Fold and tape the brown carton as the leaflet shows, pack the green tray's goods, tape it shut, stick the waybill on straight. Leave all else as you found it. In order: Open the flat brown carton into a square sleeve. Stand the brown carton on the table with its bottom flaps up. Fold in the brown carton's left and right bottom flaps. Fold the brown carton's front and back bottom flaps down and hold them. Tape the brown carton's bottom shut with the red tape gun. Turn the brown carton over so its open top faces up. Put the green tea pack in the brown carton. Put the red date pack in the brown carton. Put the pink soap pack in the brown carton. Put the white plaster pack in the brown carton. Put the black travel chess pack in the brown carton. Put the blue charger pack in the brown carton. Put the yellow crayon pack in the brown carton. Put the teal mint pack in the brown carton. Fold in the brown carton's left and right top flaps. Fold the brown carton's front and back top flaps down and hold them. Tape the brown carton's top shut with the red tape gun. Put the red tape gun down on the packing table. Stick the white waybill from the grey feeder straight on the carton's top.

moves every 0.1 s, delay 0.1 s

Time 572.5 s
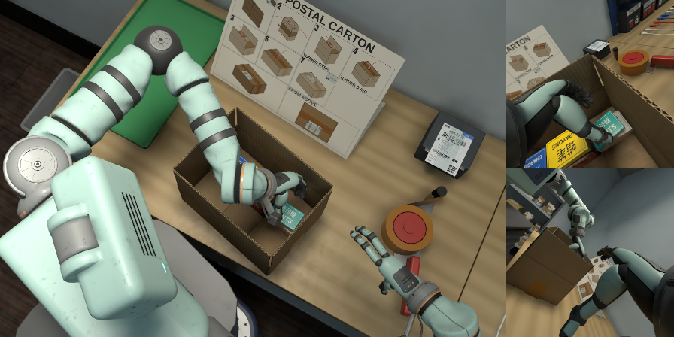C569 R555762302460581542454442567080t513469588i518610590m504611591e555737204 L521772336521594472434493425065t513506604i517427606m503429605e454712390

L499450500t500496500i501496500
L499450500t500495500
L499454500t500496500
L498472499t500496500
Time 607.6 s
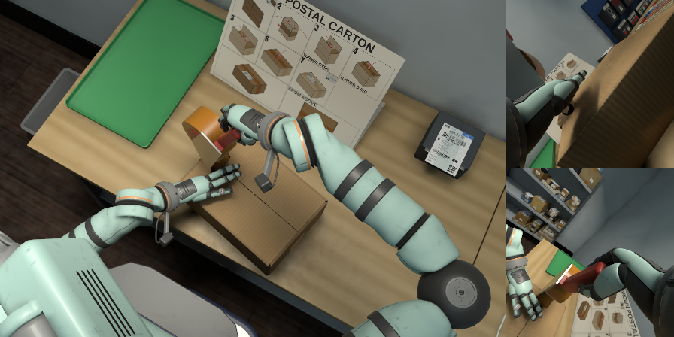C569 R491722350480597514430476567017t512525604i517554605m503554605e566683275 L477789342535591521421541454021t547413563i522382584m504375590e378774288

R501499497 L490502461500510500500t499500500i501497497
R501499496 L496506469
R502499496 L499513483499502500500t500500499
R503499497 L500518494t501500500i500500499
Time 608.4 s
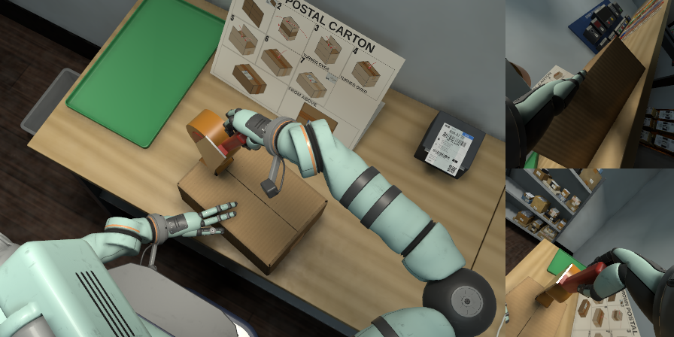C569 R493722348480597514430475567017t512525604i517554605m503554605e568683273 L474797326539590517417543464027t547413563i523377578m504369582e370771282

L500505500i500504504
R500499500 Li500504504
R501499499 Li500504505m500503505
R508501493500499500500 Li500505505m500504506
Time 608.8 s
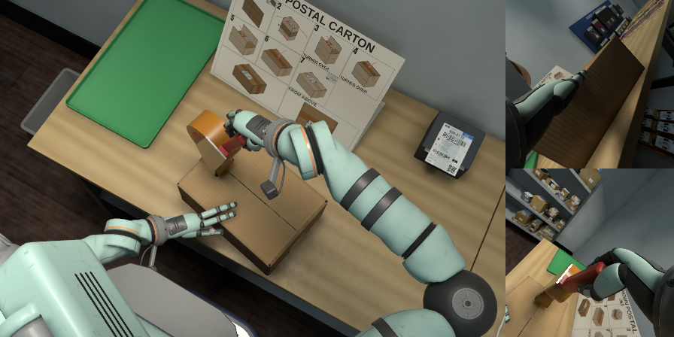C569 R493722348480597514431475568017t512525604i517554605m503554605e568683273 L474798326540590517417543464028t547413563i522376577m503367581e370771282

R515502486 Li501505505m500505507
R520502481500499500500 Li501506505m500507508
R522502479 Lm500507508
R524501478 Lm501508508
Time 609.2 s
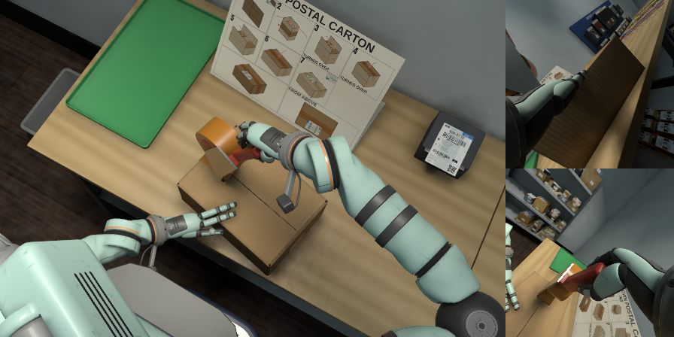C569 R501723341479597515430474566017t512525604i517554605m503555605e573685263 L474798326540590517417543464028t547413563i523377577m503368581e370771282

R526501477 Li500508507m501508509
R526500475 Li500507507
R526500475 L499504500i500507508m501509511
R526500475 Lm501508509
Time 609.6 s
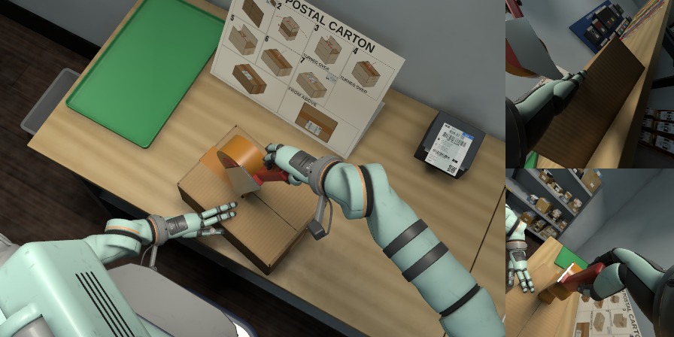C569 R513723331479596516430474566017t513525604i517554605m503555605e578686248 L474798326540590517417543464027t547413563i523377577m504368581e370771282

R526500475 Li500507509m501509511
R526500475 Li500508509m501510511
R526500476 Li500508510
R526500476 Li500509510
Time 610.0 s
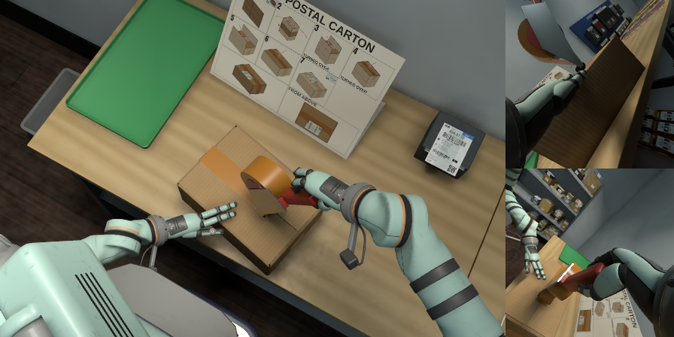C569 R525723320479596516430474566017t513525604i517554605m503555605e579686233 L474797326540590517418544464027t547413563i522377578m504368582e370771282

R525500477 Lm501510511
R522500479 Li500510510m501512512
R519500482
R515500486503499504500 Li500510511m501512512
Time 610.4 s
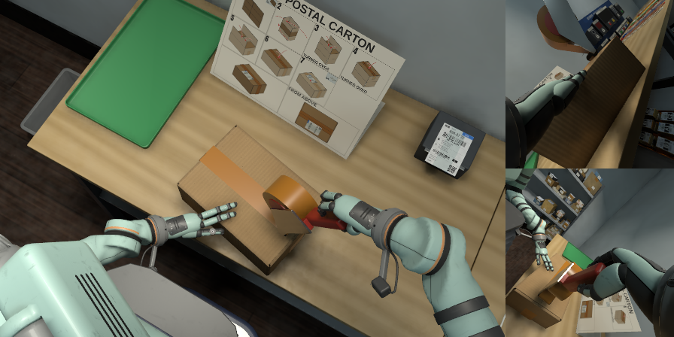C569 R535723311479596516430474566017t513525604i517554605m503555605e578684220 L474797326540590517418544464026t547413563i522378579m503369583e370771282

R512501489508499509500 Li501511511m501513513
R513502488510500511500
R515503487511501512500 Li501509510m501514513
R516503486512500513500 Li500509510
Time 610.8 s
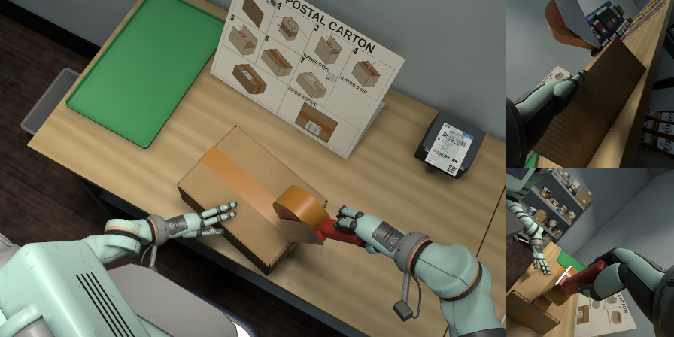C569 R541724306463588529436453561016t512525604i517554605m503554605e575684210 L474797326541590517418544464026t547413563i523379580m504370584e370771282

R516504486512500513500 Li500510510m501514513
R516505486512500513500
R516506485513500513500 Lm501514513
R518510483513500513500 Li501510510
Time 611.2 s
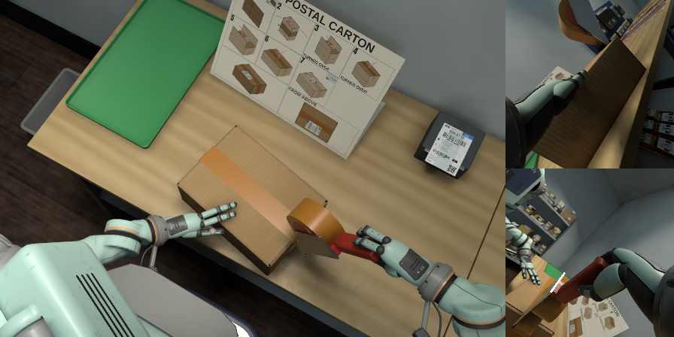C569 R548727299447573543447432551017t512524604i517553605m503553605e574685205 L474797326541590517418544464025t547413563i522379580m503370585e370771282

R520514481513500513500t504524492
R521517480513500513500e504518502 Lm501514514
R520519481512500513500e505523504 Lm501515514
R515521486509500510500e505526505 Li501511510
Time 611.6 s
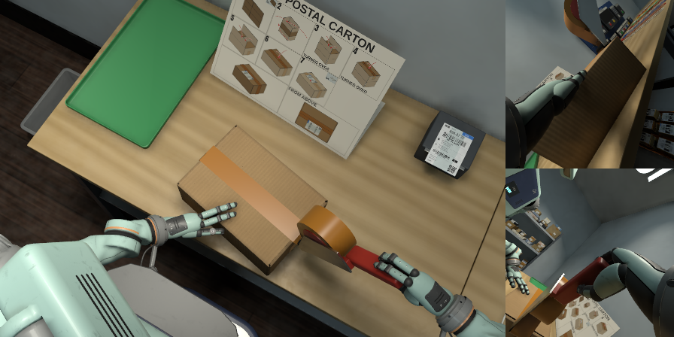C569 R558734291436553555462415537017t512523604i517553605m503553605e575692205 L474797326541590518418544464025t547413563i522379581m503371585e370771282

R509522491506500507500e504525504 Li501511510
R504513496504499504500e503517505
R500503499502499502500
hold
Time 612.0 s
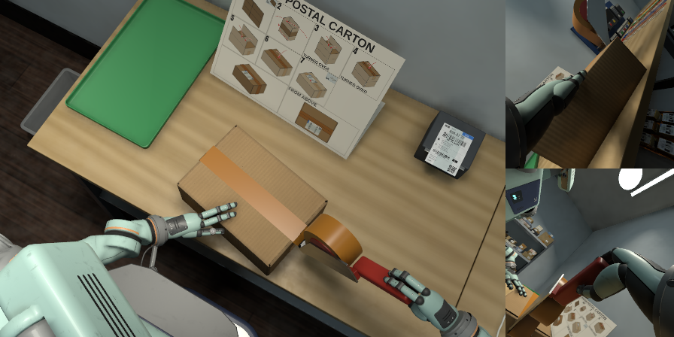C569 R561740288432546558468411532017t512523604i517552605m503553605e576698206 L474797326541589518418545464025t547413563i522380581m503371586e370771282

Li501510510m502515513
hold
hold
R498497502
R498497502502500501500
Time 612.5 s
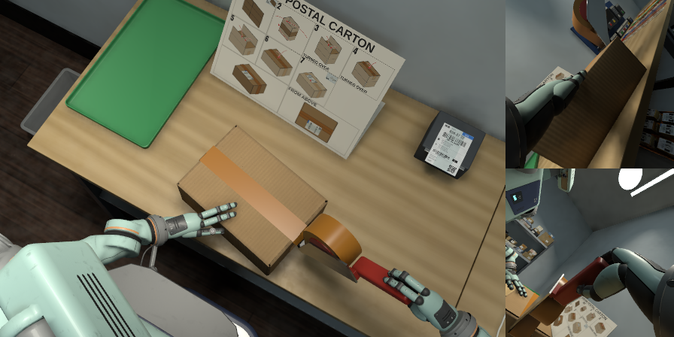C569 R561740288432546558468411533017t512523604i517552605m503553605e576698206 L474797326541590518418545464025t547413563i523379581m504371585e370771282

hold
hold
R494498505499500501500 Li500511510
R490499508499500500500
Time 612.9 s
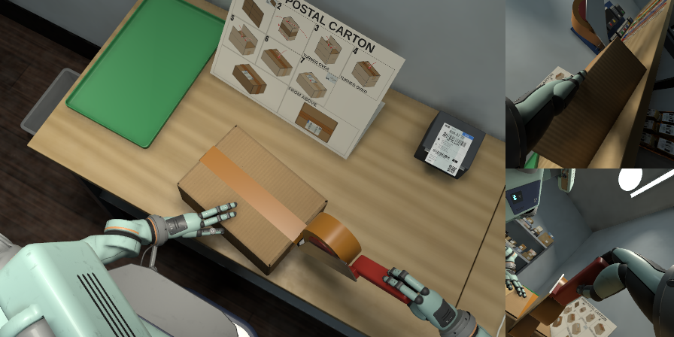C569 R560740289432546558468411532017t512523604i517552605m503553605e576698206 L474797326541590518418545464025t547413563i523379581m504371585e370771282

R492498506503500503500
R496496504508500508500
R497495503510501511500
R496496503510501511500t505527490i499488495m501492495
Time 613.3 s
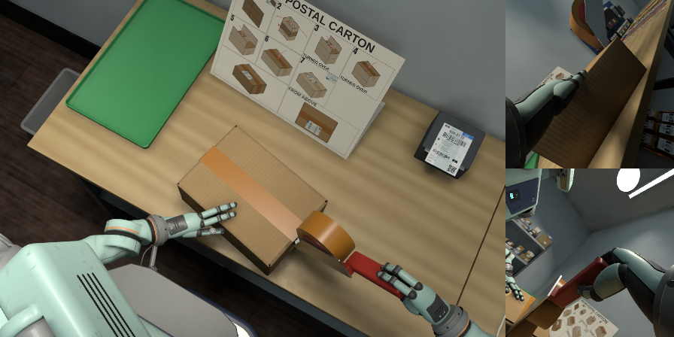C569 R558740291430539560473408528018t511520605i517550604m503551604e576702207 L474797326541590518418545464025t547413563i522380581m504371585e370771282

R496497503507500507500
R497497502504500504500t506532489i500491497m500495497
hold
hold
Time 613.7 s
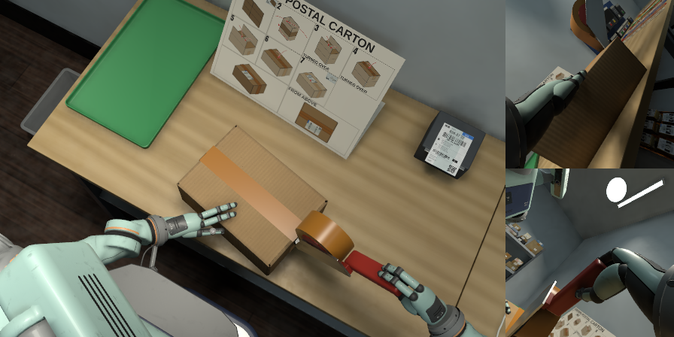C569 R557739291429532563478405524020t511517605i517549603m504550603e576704207 L474797326541589518418545464025t547413563i522380581m504371586e370771282

R498504502504499505500
R498511502506499506500 Li501510510
R497515502
R497515502504500504500
